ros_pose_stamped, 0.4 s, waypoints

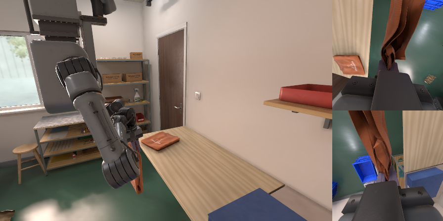R 262 -108 1147, 17 0 -98, 98 -1 17, 11. L 263 106 1147, 17 0 -99, -99 0 -17, 11. Base. Camera 41 -876 1587, 45 85 -27, 88 -47 -2
right_pose: {position: {x: 0.2617, y: -0.1082, z: 1.1467}, orientation: {x: 0.708, y: 0.701, z: 0.062, w: 0.062}}
right_gripper: {position: 0.0109}
left_pose: {position: {x: 0.2626, y: 0.1062, z: 1.1468}, orientation: {x: -0.704, y: 0.705, z: -0.062, w: 0.059}}
left_gripper: {position: 0.0106}
base: {forward: 0.0000, left: 0.0000, turn_left: 0.000}

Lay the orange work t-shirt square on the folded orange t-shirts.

right_pose: {position: {x: 0.2628, y: -0.1074, z: 1.1471}, orientation: {x: 0.708, y: 0.701, z: 0.061, w: 0.061}}
right_gripper: {position: 0.0057}
left_pose: {position: {x: 0.2635, y: 0.1068, z: 1.1473}, orientation: {x: -0.704, y: 0.705, z: -0.061, w: 0.058}}
left_gripper: {position: 0.0058}
base: {forward: 0.0642, left: 0.0681, turn_left: 0.058}
